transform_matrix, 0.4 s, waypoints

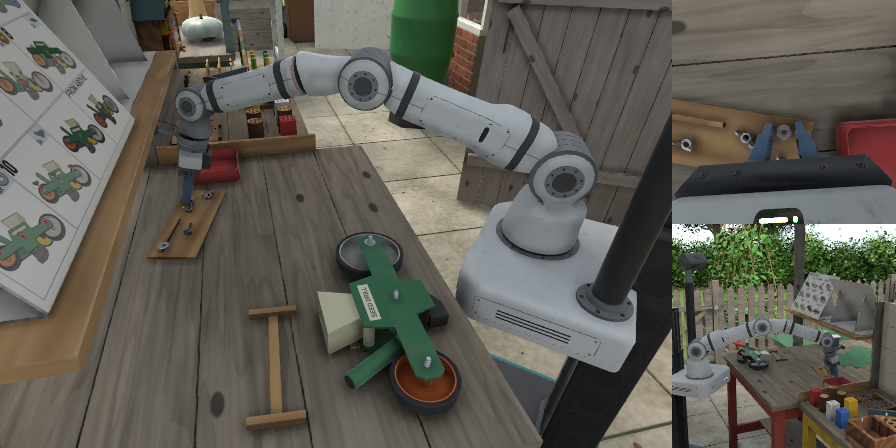R 812 258 25, 20 18 -96, 68 -73 0, 30. Base. Camera 51 865 568, 41 -71 -57, -87 -50 0
matrix: 0.707 0.679 0.199 0.812 0.654 -0.734 0.182 0.258 0.270 0.002 -0.963 0.025; gripper: 0.030
base: 0.000 0.000 0.000

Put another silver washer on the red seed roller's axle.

matrix: 0.709 0.675 0.201 0.813 0.651 -0.737 0.181 0.260 0.271 0.002 -0.963 0.021
